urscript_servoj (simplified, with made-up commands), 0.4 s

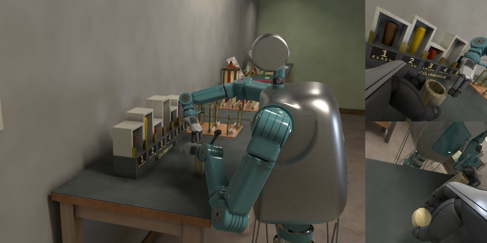R joints 103 54 -108 73 131 -88 -114, 480 -337 56, 1 0 -100, -60 80 0, 37, tips 15 20 124, 21 72 125, 4 72 125. L joints 28 7 -55 118 5 -49 91, 412 -157 99, -2 -93 -37, -100 2 0, 39, tips 15 -18 124, 21 -73 126, 4 -73 125. Torso joints 236. Base. Camera -9 1319 612, 31 -92 -25, -95 -32 1
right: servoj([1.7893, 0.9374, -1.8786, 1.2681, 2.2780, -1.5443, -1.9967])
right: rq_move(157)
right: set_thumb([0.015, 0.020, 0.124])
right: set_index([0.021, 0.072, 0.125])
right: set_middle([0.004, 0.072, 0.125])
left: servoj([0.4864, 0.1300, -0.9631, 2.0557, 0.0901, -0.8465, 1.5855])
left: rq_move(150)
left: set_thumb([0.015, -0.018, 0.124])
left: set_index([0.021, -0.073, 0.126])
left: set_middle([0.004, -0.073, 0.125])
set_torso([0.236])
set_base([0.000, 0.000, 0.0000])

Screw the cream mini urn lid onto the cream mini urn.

right: servoj([1.8550, 0.8291, -1.8844, 1.2945, 2.2541, -1.6834, -2.1211])
right: rq_move(197)
right: set_thumb([0.016, 0.035, 0.121])
right: set_index([0.021, 0.062, 0.123])
right: set_middle([0.004, 0.067, 0.124])
left: servoj([0.4860, 0.1304, -0.9631, 2.0546, 0.0900, -0.8454, 1.5855])
left: rq_move(189)
left: set_thumb([0.016, -0.035, 0.121])
left: set_index([0.020, -0.061, 0.124])
left: set_middle([0.004, -0.067, 0.124])
set_base([0.000, 0.000, -0.0003])
